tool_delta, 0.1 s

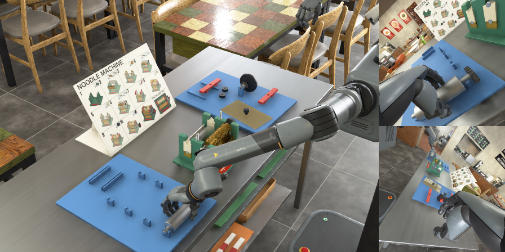R 534 894 2004, 1 100 1, -82 1 -57, 31, tips 17 23 123, 26 70 125, 6 70 125, -15 70 121. L -21 1133 1086, 0 100 0, 82 0 -58, 49, tips 17 -14 124, 27 -80 125, 6 -80 124, -16 -80 121. Base. Camera 1172, 0 59 81, 100 0 0

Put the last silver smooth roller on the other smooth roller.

R500500500t500500500i500500500m500500500r500500500 L500500500500500500497t500497500i500503500m500503500r500503500 B500500500
